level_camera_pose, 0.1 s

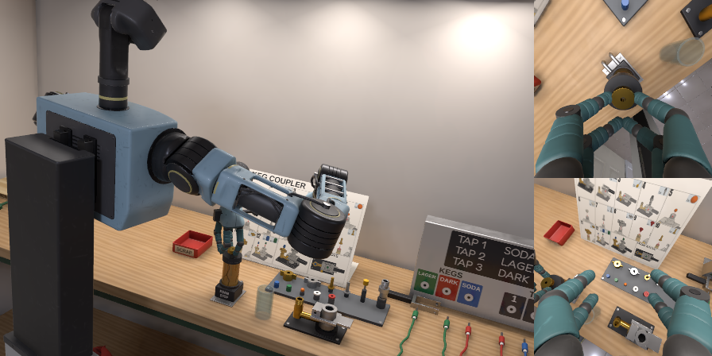R 192 595 1409, -4 76 64, 100 0 7, 72, tips 19 -44 131, 19 44 131, -19 44 131, -19 -44 131. L -36 714 1420, -1 100 0, 41 0 -91, 23, tips 19 20 131, 19 -20 131, -19 -6 127, -19 6 127. Base. Camera 1730, 4 33 94, 99 -11 0
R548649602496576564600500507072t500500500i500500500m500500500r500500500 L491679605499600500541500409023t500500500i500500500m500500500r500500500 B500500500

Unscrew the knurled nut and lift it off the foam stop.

R548649602496577564600500507072t500500499 L492678604500600501567501425009t500497499i500506498m500502499r500498499
